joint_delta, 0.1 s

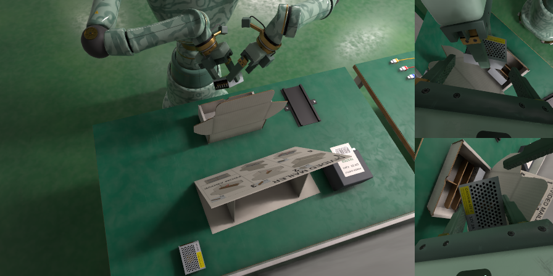R joints 80 30 -80 120 -158 85 -73, 479 0 1028, 50 41 -76, 47 61 64, 65. L joints 85 28 -68 94 -115 97 -120, 497 33 1072, -2 -48 -88, -45 79 -43, 104. Torso joints 348. Base. Camera 988 -237 1737, -40 14 -90, 28 96 3

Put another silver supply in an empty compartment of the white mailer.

R500500500501499500501487 L484492493499490482510500 B500500500
